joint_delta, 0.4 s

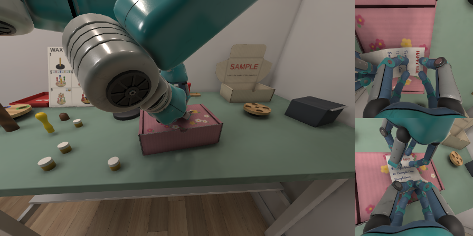R joints 101 8 -105 99 58 -97 -110, 450 -25 956, 71 -35 -61, -59 -78 -23, 2, tips 0 -7 123, 4 0 123, 0 8 124, -7 0 122. L joints 84 8 -67 49 79 -89 -69, 528 -14 945, -1 0 -100, 57 82 -1, 33, tips 0 23 123, 23 0 123, 0 -23 123, -23 0 123. Torso joints 484. Base. Head -3 30. Camera 167 -5 1103, 86 -5 -50, -5 -100 0

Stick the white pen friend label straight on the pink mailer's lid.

R500500500500500500500498t500509494i481499488m497488494r512499494 L497486497481495509496501t500499500i500500500m500500500r500500500 B500500500
